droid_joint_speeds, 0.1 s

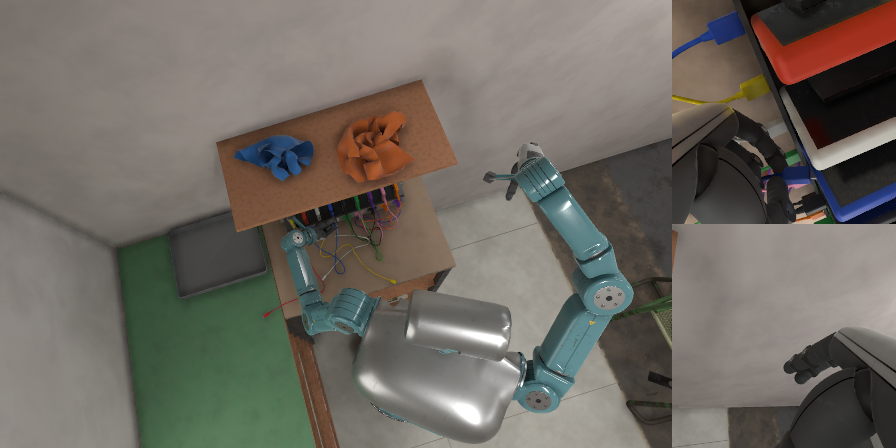R joints 136 6 -80 61 -90 102 -125, 470 -25 655, 0 0 -100, 100 0 0, 96, tips 15 -12 123, 21 106 124, 4 106 125. L joints -8 20 43 90 72 -80 111, 382 458 95, 87 -49 -3, 7 6 100, 0, tips 14 -46 102, 21 -58 107, 7 -45 63. Torso joints 407. Base. Camera -89 114 1653, 27 21 -94, 39 -92 -9

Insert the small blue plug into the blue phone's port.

[0.00, 0.01, 0.00, 0.01, 0.00, 0.00, 0.01, 0.00, 0.000, 0.000, 0.000, 0.000, 0.000, 0.000, 0.000, 0.000, 0.000, -0.03, -0.02, 0.00, 0.09, -0.01, -0.01, 0.05, 1.00, 0.000, 0.000, 0.000, 0.000, 0.000, 0.000, 0.000, 0.000, 0.000, 0.000, 0.000, 0.000, 0.00]
